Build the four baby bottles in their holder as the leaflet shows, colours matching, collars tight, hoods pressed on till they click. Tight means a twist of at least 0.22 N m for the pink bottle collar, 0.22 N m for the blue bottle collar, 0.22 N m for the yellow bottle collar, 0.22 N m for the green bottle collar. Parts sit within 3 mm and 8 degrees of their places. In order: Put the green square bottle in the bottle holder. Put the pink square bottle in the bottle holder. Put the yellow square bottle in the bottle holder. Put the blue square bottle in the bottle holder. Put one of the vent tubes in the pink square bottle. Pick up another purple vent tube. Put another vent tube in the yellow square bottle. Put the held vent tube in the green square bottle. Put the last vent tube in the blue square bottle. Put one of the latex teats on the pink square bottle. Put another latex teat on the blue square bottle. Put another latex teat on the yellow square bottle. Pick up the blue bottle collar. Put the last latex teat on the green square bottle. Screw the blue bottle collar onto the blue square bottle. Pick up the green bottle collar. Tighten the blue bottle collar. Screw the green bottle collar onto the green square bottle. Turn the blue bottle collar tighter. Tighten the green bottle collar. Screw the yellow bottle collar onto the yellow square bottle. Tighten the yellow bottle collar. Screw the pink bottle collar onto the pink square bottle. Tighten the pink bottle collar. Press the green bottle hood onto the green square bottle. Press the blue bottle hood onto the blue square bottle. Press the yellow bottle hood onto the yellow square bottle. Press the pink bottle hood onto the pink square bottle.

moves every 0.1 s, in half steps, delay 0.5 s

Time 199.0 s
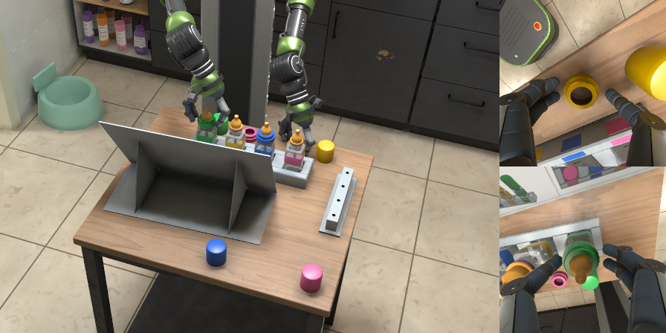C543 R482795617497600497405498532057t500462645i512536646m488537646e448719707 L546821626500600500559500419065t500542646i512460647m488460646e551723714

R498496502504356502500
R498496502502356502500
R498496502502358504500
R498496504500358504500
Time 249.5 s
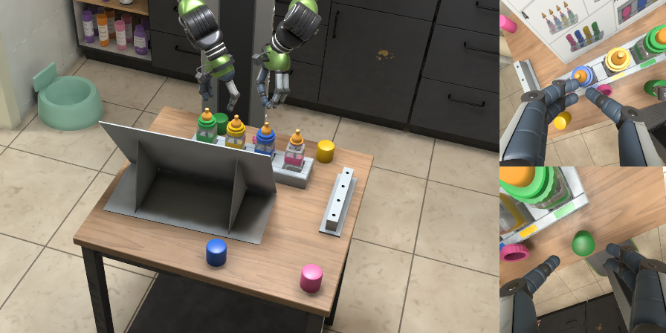C543 R490797642500600499422500563065t500458645i512541647m488541647e443723731 L523774612489590457434526571010t500513645i512487646m488487646e551722710

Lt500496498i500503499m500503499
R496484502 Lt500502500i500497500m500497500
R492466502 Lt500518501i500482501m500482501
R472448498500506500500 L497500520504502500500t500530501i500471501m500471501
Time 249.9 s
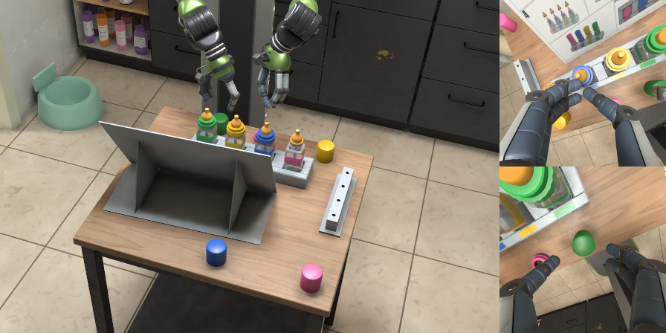C543 R490797642500600500423500563065t500458645i512541647m488541647e443723731 L524774613490590457434526570000t500508645i512491646m488492647e551722710

R445438493500512500500 L497504546510504497500t500532500m500469500
R423446491500518500500 L495524576520506495500i500479499
R413462491500520502500 L494550595530508492500
R421480491500520502500 L493584591537508490500
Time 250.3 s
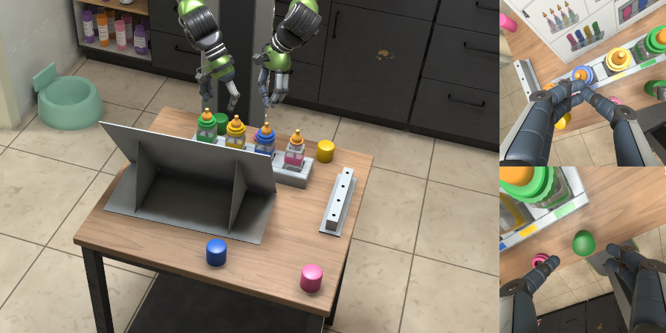C543 R490797642500600500423500563065t500458645i512541647m488541647e443723731 L524774613490590457434526570000t500506645i512494646m488495646e551722710

R435490492500516502500 L492612573543508487500
R458496495500510502500 L495626548543506487500
L498628528539504488500
R494500498500502500500 L499610516529502490500
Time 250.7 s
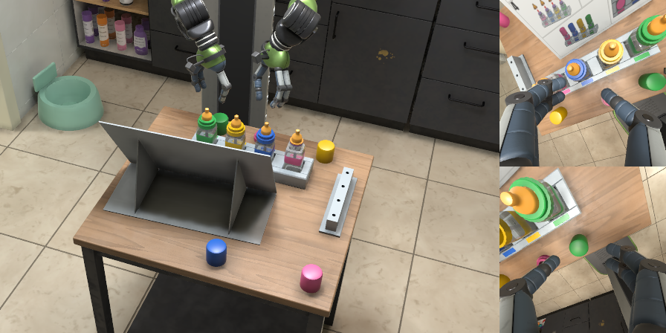C543 R482788641501600500426501567065t500458645i512541647m488541647e442723735 L523776619490592462436523573056t500538646i512466647m488464647e551723713

L501586510518502493500
L500554508510500497500
L500526506
R500498504 L500506502500500500500
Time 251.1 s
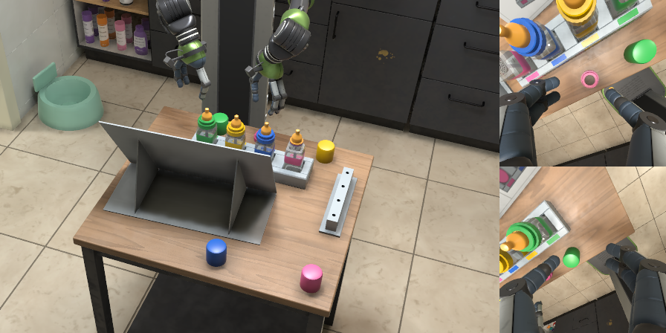C543 R470785639500600500433500575065t500458645i512541647m488541647e442723737 L522793633495599485440509580065t500542645i512460646m488460647e550722710

L500500502
hold
hold
hold
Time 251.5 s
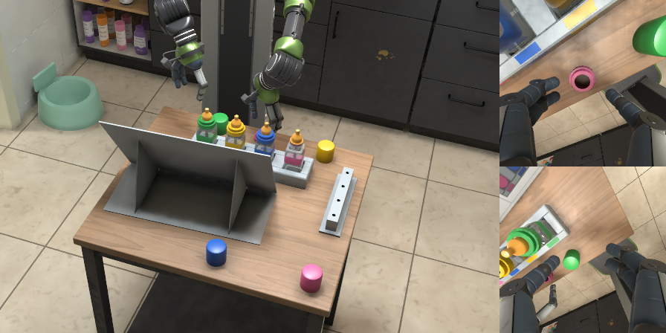C543 R469785639500600500434500575065t500458645i512541647m488541647e442723737 L522810635500600500441500581065t500542645i512460646m488460647e548720699

hold
L498500500
hold
hold
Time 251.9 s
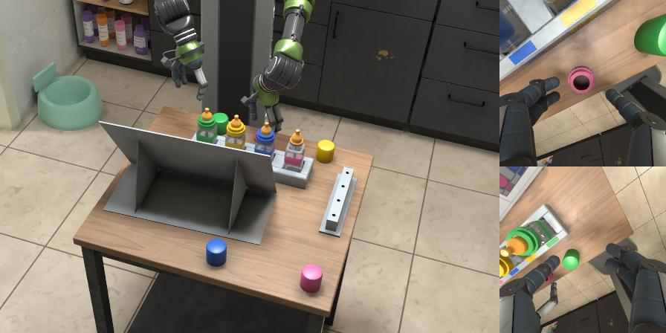C543 R469785639500600500434500575065t500458645i512541647m488541647e442723737 L522811635500600500441500581065t500542645i512460646m488460647e548720698

hold
L500516500
L500532498
L500542498
L500540500
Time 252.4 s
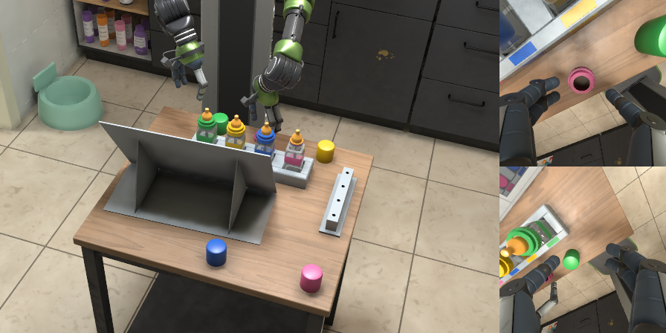C543 R469785639500600500434500575065t500458645i512541647m488541647e442723737 L522811635500600500441500581065t500542645i512460646m488460647e548720698

L500534502
L500524502
L500514502
hold
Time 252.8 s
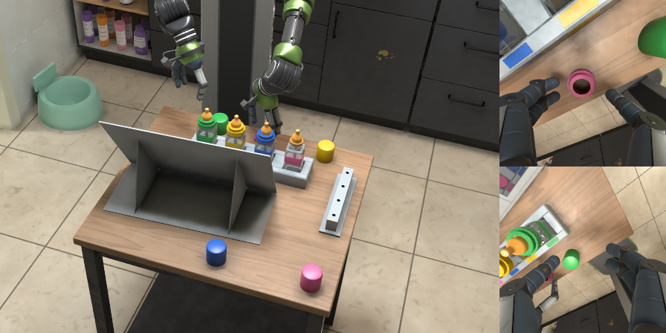C543 R469785639500600500434500575065t500458645i512541647m488541647e442723737 L522815634500600500441500581065t500542645i512460646m488460647e547719696

hold
hold
Lt500496500i500504500m500504500
Lt500495500i500505500m500505500
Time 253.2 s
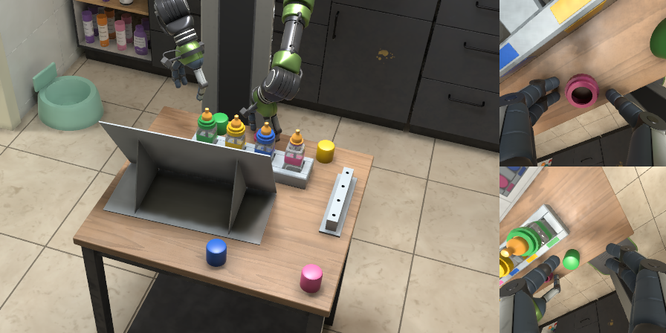C543 R469785639500600500434500575065t500458645i512541647m488541647e442723737 L522821634500600500441500581065t500542645i512460646m488460647e546718692

Lt500495500i500505500m500505500
Lt500495500i500505500m500505500
Lt500495500i500505500m500505500
Lt500495500i500505500m500505500
Lt500495500i500505500m500506500
Lt500495500i500505500m500506500
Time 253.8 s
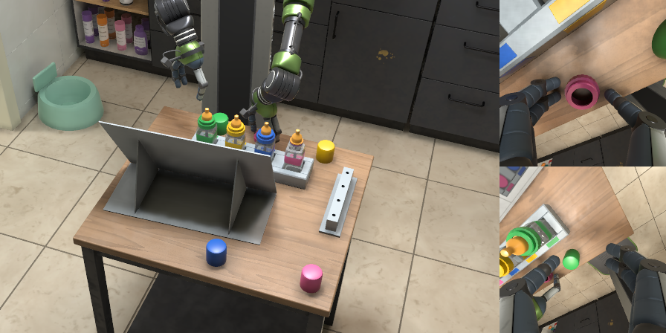C543 R469785639500600500434500575065t500458645i512541647m488541647e442723737 L522821634500600500441500581060t500539645i512462646m488462647e546717691

Lt500500499i500505500m500501500
Lt500501500i500505500
Lt500495499i500502500m500505499
Lt500489498i500504499m500508498
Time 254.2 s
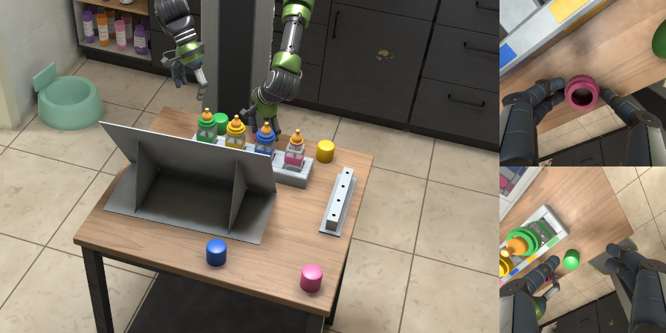C543 R469785639500600500434500575065t500458645i512541647m488541647e442723737 L522821634500600500441500581049t500533645i512467646m488468647e546717691

Lt500485496i500507498m500510497
Lt500487497i500508498
Li500509498m500511498
Lm500512498
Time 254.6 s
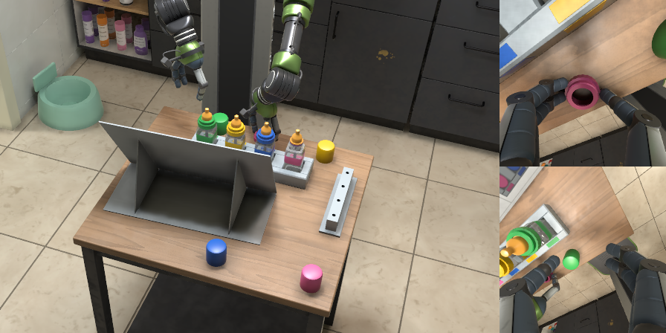C543 R469785639500600500434500575065t500458645i512541647m488541647e442723737 L522821634500600500441500581046t500533645i512472647m488469647e546717691

hold
hold
Lt500482495i500514496m500517496
L500494502t500476492i500519494m500521494
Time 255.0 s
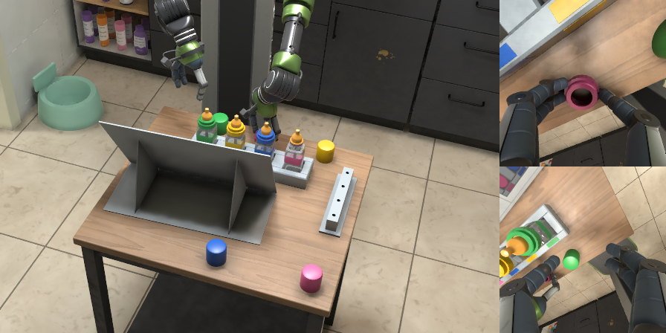C543 R469785639500600500434500575065t500458645i512541647m488541647e442723737 L522821634500600500441500581043t500530645i512471647m488470647e546717691

L500470502500496500500
L502438500500490500500t500476492m500522494
L504406496500468500500
L506388494500444500500
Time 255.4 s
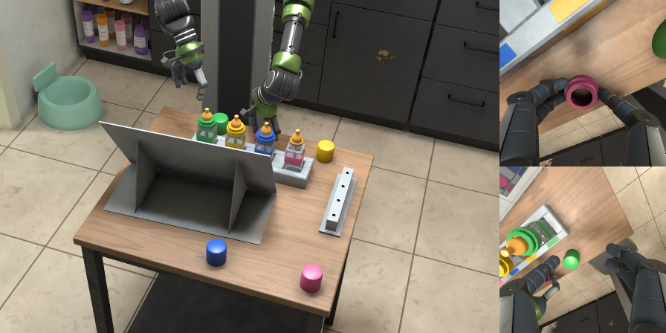C543 R469785639500600500434500575065t500458645i512541647m488541647e442723737 L522821634500600500441500581043t500530645i512472647m488470647e546717691

L509388487500426500500
L513396481500418500500
L516408473500416500500
R504500502 L518418469500416500500
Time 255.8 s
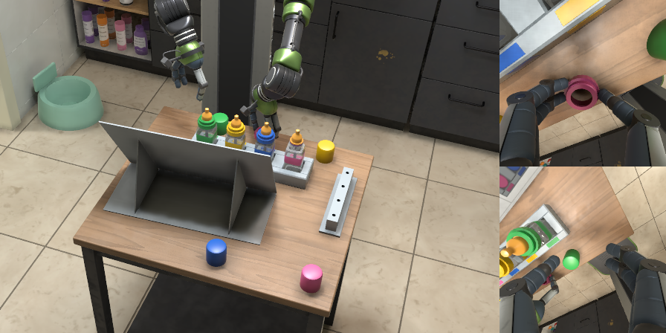C543 R469785639500600500434500575065t500458645i512541647m488541647e442723737 L522817634500600500440500580041t500529644i512472646m488470647e547719694

R524502507500494500500 L520428463500416500500
R553506511500486500500 L523436457500416498500
R583520517500478500500 L527444452500416498500
R601540520500476500500 L529450448500416498500
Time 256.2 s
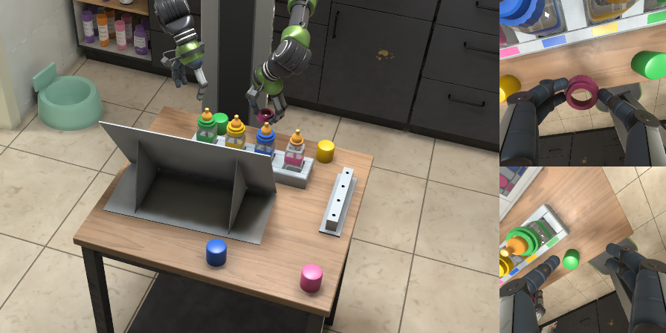C543 R469785639500600500434500575065t500458645i512541647m488541647e442723737 L523798632501600500414501552041t500529644i512472646m488470647e550722706

R591568521500480500500 L531458442498416500500
R569588516500486500500 L534464438498416500500
R539588510 L538472432498416500500
R518574507 L540476428500418498500
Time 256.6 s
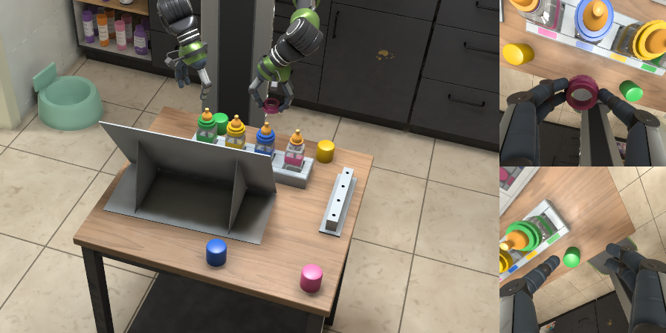C543 R473786640500600500432500573065t500458645i512541647m488541647e442723737 L527785625501600500400501504041t500529644i512472646m488470647e551722710

R506544504 L540482424500420498500
R500520502 L540490424500424498500
L532508440498440498500
L524524459498458498500
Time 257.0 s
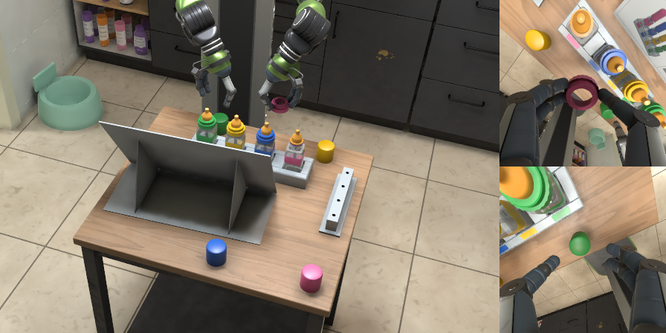C543 R489796643499600500423499564065t500458645i512541647m488541647e443723732 L532778615501600501411502455041t500529644i512472646m488470647e552722709

L513524481498478500500
L506514494500490500500
hold
hold
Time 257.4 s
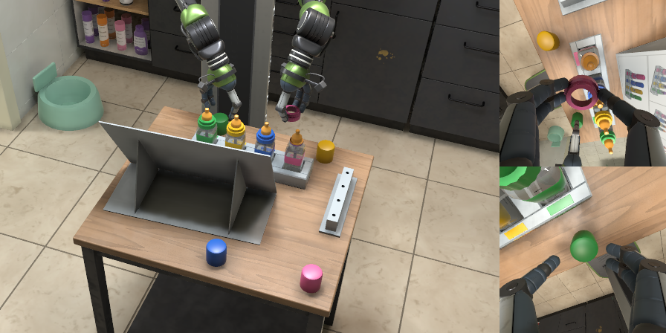C543 R491805643500600500422500563065t500458645i512541647m488541647e444723729 L539775602501600503443503418041t500529644i512472646m488470647e552721701

hold
hold
hold
R500502502 L500502502
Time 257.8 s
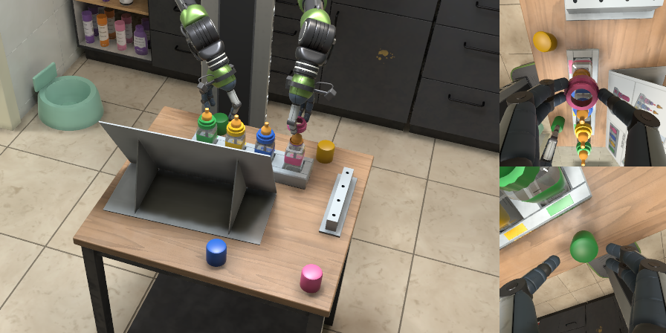C543 R491806643500600500422500563065t500458645i512541647m488541647e444723730 L542778596501600503459503409041t500529644i512472646m488470647e552720697

R500506504 L502508502
R500510504 L504512504498500500500
R500510502 L504512504
R500510502 L504512504
R500508502 L504512504
R500510502 L502512502
